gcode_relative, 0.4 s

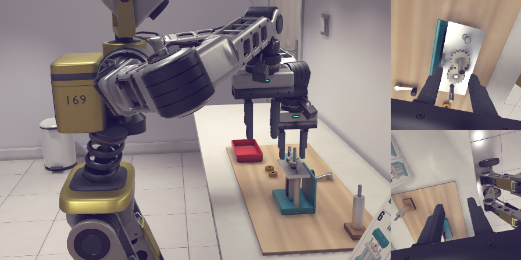R 317 -266 293, 0 0 -100, -100 0 0, 37. L 449 5 145, 0 0 -100, -100 1 0, 41. Base. Camera 140 -1178 581, 5 96 -29, 100 -6 -3

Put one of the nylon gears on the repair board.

T2 G91 G1 X0.0 Y-0.3 Z-6.6 A0.0 B0.0 C0.0 S1.5
